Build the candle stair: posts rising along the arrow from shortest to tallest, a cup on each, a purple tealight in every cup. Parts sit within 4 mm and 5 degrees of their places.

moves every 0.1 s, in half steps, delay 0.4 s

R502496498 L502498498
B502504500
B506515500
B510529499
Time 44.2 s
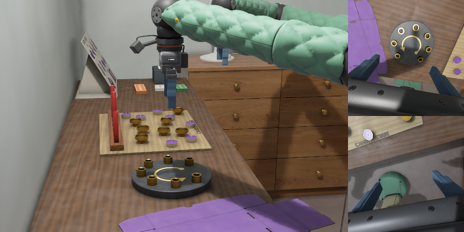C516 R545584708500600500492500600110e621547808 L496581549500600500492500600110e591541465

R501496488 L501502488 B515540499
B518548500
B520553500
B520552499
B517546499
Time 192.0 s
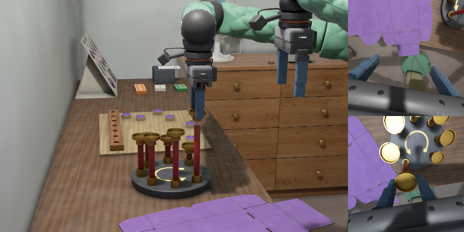C516 R514589543500600500485500599044e530536668 L561562501500600500492500600110e624537398

hold
R501496506
R501498508
hold
hold
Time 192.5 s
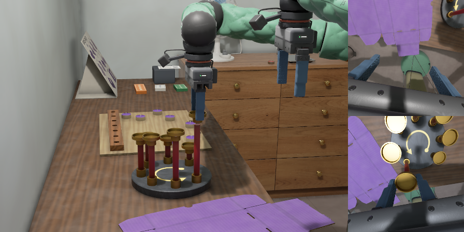C516 R514589543500600500485500599044e530536668 L561562501500600500492500600110e624537398

hold
R502498502
R502502502
R504506502
R504508502
R502506502
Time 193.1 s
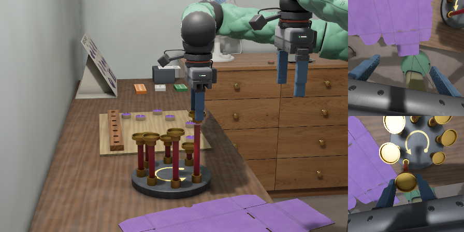C516 R514589543500600500485500599044e530537669 L561562501500600500492500600110e624537398

R502506502
R502506502
R502506504
R502506504
R502506502
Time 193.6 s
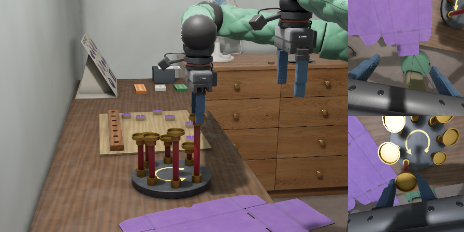C516 R514592543500600500485500599044e530538669 L561562501500600500492500600110e624537398

R502504502
hold
hold
R502498502
hold
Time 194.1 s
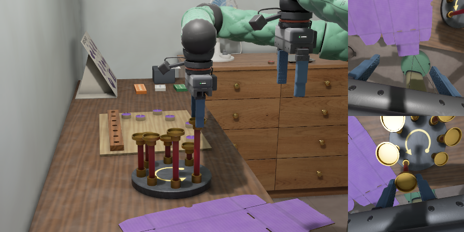C516 R514594543500600500485500599044e530539669 L561562501500600500492500600110e624537398

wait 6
R502496502500500500515
hold
hold
hold
hold
R502484504
R500470504
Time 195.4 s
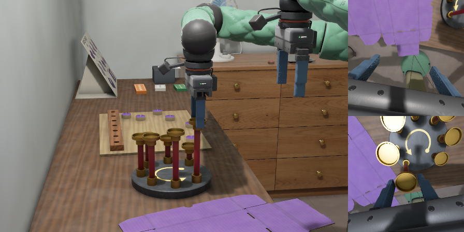C516 R514594543500600500485500599059e530539669 L561562501500600500492500600110e624537398

R499456506
R499448514500500500497
R494462541
R489488569
R483510590
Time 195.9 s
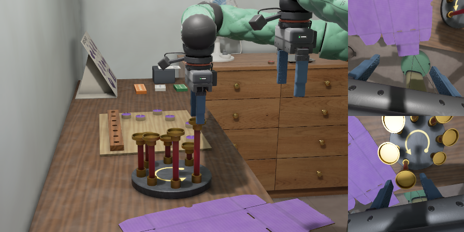C516 R514589544500600500485500599059e531536669 L561562501500600500492500600110e624537398

R482524596e518526575
R482534598e522526578
R481540594e524530576
R483542592e526532574
R483544592
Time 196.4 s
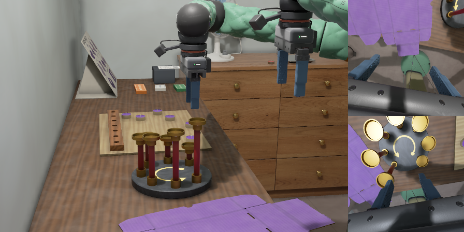C516 R510587562499600500485500599056e535537686 L561562501500600500492500600110e624537398

R483546592
R481550592
R483552590
R483554588e534528559
R485556586
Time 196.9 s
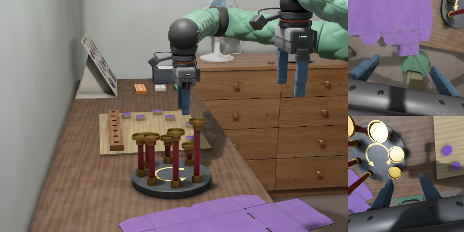C516 R505600587500600500485500599056e543545708 L561562501500600500492500600110e624537397

R484554582
R486560578
R487564570
R491552549
R497536528
